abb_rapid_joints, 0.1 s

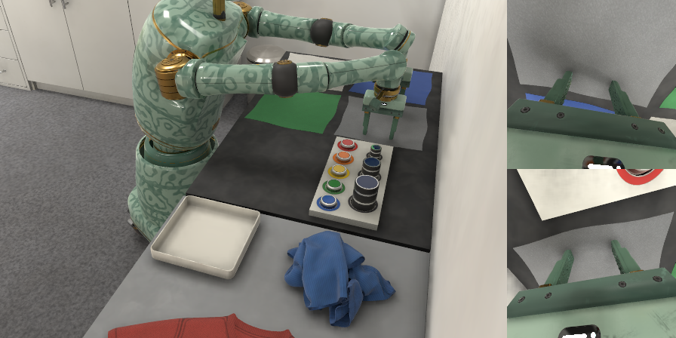R joints 123 3 -100 40 -113 111 -90, 726 -84 797, 0 -1 -100, -100 0 0, 65. L joints 111 2 -64 40 115 -131 -9, 730 94 800, 0 0 -100, -100 0 0, 64. Torso joints 81. Base. Camera 769 -1296 1553, -27 75 -61, 94 33 0
T_ROB_R: MoveAbsJ [123.0,2.9,-100.4,39.8,-113.0,110.6,-89.7], vmax, fine, tool0;
T_ROB_R: g_MoveTo 65.0;
T_ROB_L: MoveAbsJ [111.1,2.4,-63.6,39.9,114.6,-130.9,-8.8], vmax, fine, tool0;
T_ROB_L: g_MoveTo 63.8;
Set_torso [81.3];
Set_base [0.0,0.0,0.0];

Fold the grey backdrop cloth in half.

T_ROB_R: MoveAbsJ [122.9,3.0,-100.4,39.9,-113.0,110.5,-89.6], vmax, fine, tool0;
T_ROB_L: MoveAbsJ [111.0,2.2,-63.6,39.4,114.2,-130.6,-9.3], vmax, fine, tool0;
